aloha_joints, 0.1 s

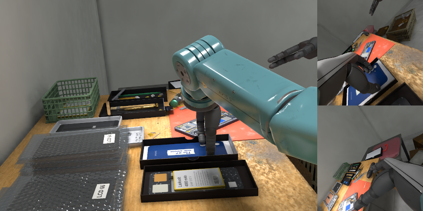R joints 16 24 -43 142 -11 -65 126, 447 -24 121, 43 87 -24, 82 -49 -30, 96, tips 15 -12 123, 21 106 124, 4 106 125. L joints 3 58 9 118 80 -68 -31, 431 339 21, 1 -3 -100, -67 74 -3, 48, tips 15 -16 125, 21 -78 125, 4 -78 125. Torso joints 193. Camera 41 855 330, 67 -66 -32, -72 -69 -8
[0.046, 1.018, 0.159, 2.058, 1.395, -1.179, -0.533, 0.50, 0.015, -0.016, 0.125, 0.021, -0.078, 0.125, 0.004, -0.078, 0.125, 0.278, 0.419, -0.747, 2.486, -0.186, -1.134, 2.193, 1.00, 0.015, -0.012, 0.123, 0.021, 0.106, 0.124, 0.004, 0.106, 0.125, 0.193]

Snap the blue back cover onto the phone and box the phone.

[0.046, 1.026, 0.160, 2.060, 1.398, -1.189, -0.525, 0.50, 0.015, -0.015, 0.125, 0.021, -0.078, 0.125, 0.005, -0.078, 0.126, 0.278, 0.419, -0.747, 2.487, -0.186, -1.135, 2.192, 1.00, 0.015, -0.012, 0.123, 0.021, 0.106, 0.124, 0.004, 0.106, 0.125, 0.193]
